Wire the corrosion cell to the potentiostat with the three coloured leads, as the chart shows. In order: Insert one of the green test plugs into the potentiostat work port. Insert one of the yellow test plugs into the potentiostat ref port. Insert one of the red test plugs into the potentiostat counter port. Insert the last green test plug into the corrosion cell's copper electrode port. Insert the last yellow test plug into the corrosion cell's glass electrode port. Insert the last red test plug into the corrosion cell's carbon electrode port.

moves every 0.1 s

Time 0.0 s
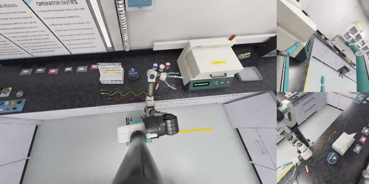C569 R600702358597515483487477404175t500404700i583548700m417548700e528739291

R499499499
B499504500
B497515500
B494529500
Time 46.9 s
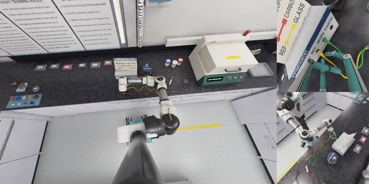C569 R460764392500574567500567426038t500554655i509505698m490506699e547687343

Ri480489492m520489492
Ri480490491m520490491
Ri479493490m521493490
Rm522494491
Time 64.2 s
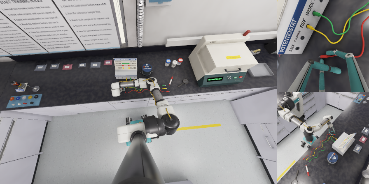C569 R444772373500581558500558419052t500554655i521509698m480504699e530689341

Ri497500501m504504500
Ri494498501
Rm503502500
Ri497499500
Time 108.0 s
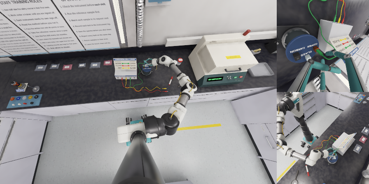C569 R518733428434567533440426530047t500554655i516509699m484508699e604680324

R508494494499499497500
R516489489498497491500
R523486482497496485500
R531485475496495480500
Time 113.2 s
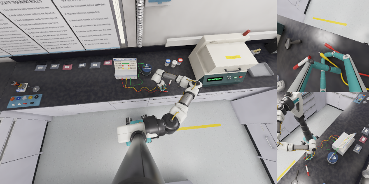C569 R585769367555584499416555501040t500554655i510507698m490507698e610669322

R495452510504504514500
R491446515505505519500
R488445522505506522500e522477479
R484447527505506522500e517481483
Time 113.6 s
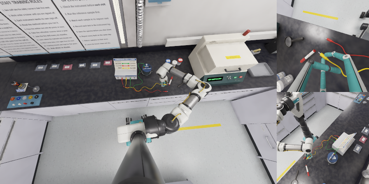C569 R580752373534594501406534509040t500554655i510507698m490507698e618662316

R480452533505507522500e510486490
R477457536505507522500e505492495
R475462539506506523500e502494498
R473466540506506522500
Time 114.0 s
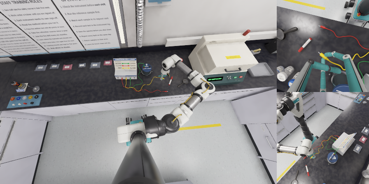C569 R570738387508600506402507518040t500554655i510507698m490507698e620657313

R471470542506506522500
R470474543506506522500
R469479544506506523500
R468483544506506523500
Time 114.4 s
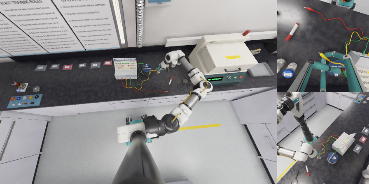C569 R558729403482598512405479525040t500554655i510507698m490507698e617658317

R466487544506506523500
R465490544506506522500
R464495544506506522500
R463500543506507522500
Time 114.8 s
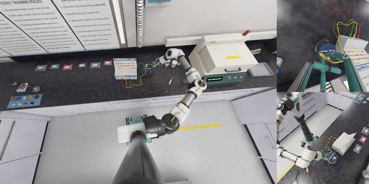C569 R544726419458588520417453529040t500554655i510507698m490507698e612663322

R463506540506507523500
R464511536506507523500
R469515527506506522500
R475517519506506520500
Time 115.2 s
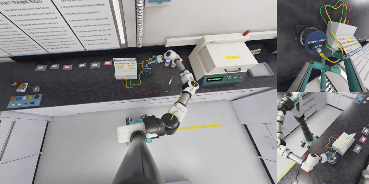C569 R531729432438573529435431532040t500554655i510507698m490507698e604674325

R483514511505505515500
R489510506503503509500
R494504502502502504500
hold
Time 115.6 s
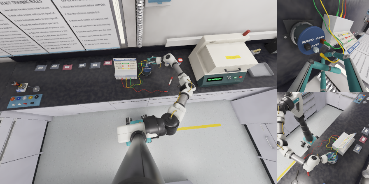C569 R528733435431564534444424531040t500554655i510507698m490507698e602681324

hold
hold
hold
R498501500499501502500
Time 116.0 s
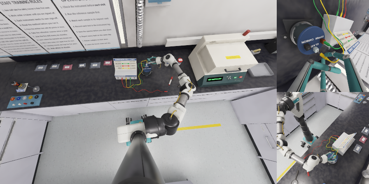C569 R527733435431564534444423531040t500554655i510507698m490507698e603682324

R497504501499502504500
R496506501
R495506502499501502500
R495504502
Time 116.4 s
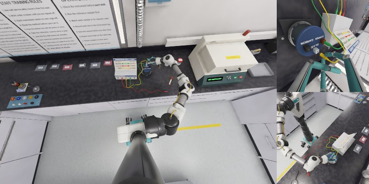C569 R526735437430562534448422534040t500554655i510507698m490507698e601684324

R496504502
R498504500
R499504499
R499503498
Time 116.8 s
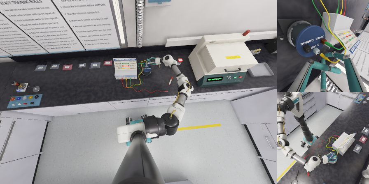C569 R526736437429562534448422534041t500554655i510508699m490509698e600685325

R499502498
hold
hold
R501496496
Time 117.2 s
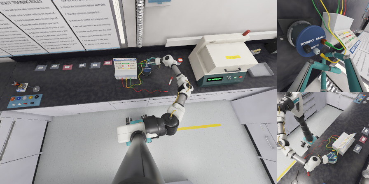C569 R526737437429562535448422534041t500554655i510509699m490509698e600685325

R502491494
R503488494
R503486494
hold
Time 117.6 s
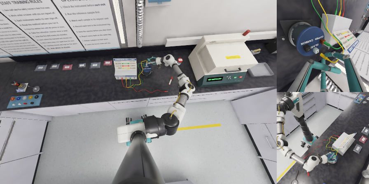C569 R527733436430562534448422534041t500554655i510508699m490508698e602683324

R500494497
hold
hold
hold
R497499500496502498500
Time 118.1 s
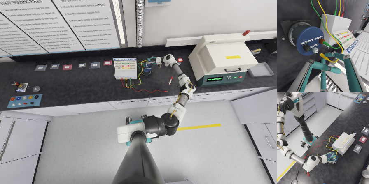C569 R527733435430562534448422534041t500554655i510508699m490508698e603683324

R495501502493504495500
R494503504493504495500
R495505503496502497500
R497505502
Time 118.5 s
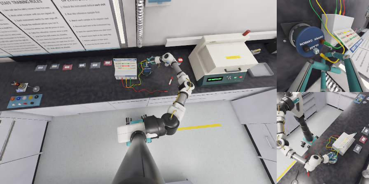C569 R526735437434568532446427541041t500554655i510508699m490508698e600680327

R498504501
R498504500
R498504499
hold
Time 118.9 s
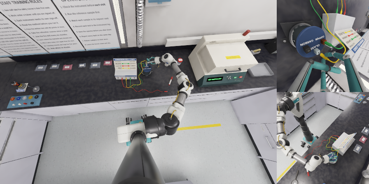C569 R526737437434568532446427541041t500554655i510508699m490509698e599681327

hold
hold
Ri478484489m523483489
Ri477484488m523483488
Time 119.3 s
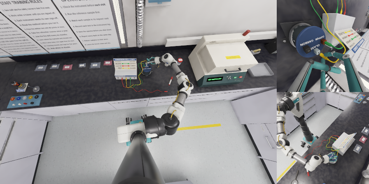C569 R526736438433567532446427541036t500554655i510502697m491503697e599681328

Ri477488490m521487490
Ri478497492m519496492
Ri479499493
hold
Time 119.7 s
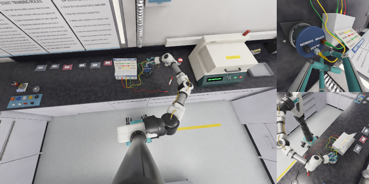C569 R526737437434567532446427541036t500554655i510499697m491500696e599681328

hold
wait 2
Ri512507500m488507500
Ri513507499m487507499
Ri513506498m487507498
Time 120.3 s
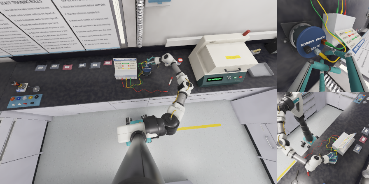C569 R526737437434568532446427541050t500554655i520505696m480507695e599682327

Ri505504501m495504501
Ri497502503m503501503
Ri494502504m506500504
Ri494501502m506499503
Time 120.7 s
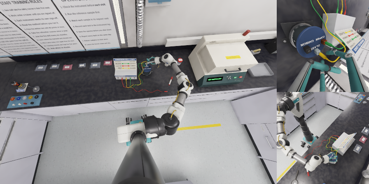C569 R526737437434568532446427541050t500554655i518509699m482509699e599681327

hold
hold
Rm501500500
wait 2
R500495498503498499500
R500492497505495497500
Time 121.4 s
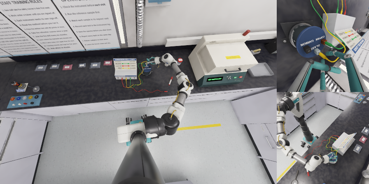C569 R526737437434567532445427541047t500554655i516509699m484509700e599681327

R500490497507493496500
R499490497507493496500
R499493498
hold
